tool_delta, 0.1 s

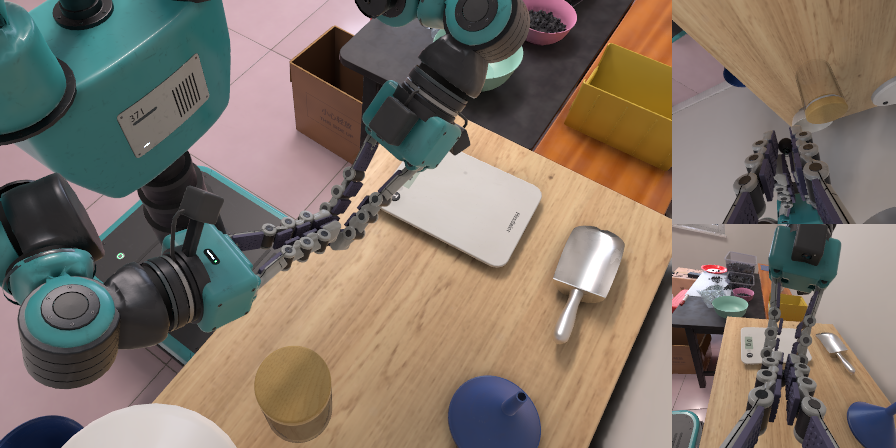R -19 484 297, 72 38 59, 63 0 -77, 4. L 1 505 313, -55 71 -45, 63 0 -77, 16. Camera 710, 0 85 53, 100 0 0

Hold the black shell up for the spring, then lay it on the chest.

R500500500500500500505 L500500500500500500497
